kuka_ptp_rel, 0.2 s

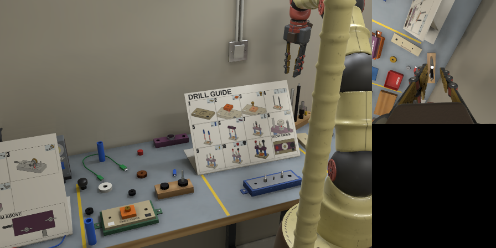R joints 25 24 18 59 1 75 -138, 675 -294 282, 6 -2 -100, 92 39 5, 32. Torso joints 178. Base. Camera -503 656 765, 83 -33 -44, -39 -92 -3

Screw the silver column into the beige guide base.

PTP_REL {A1 0.83, A2 4.52, A3 -0.77, A4 -3.11, A5 -0.09, A6 2.32, A7 -0.11}
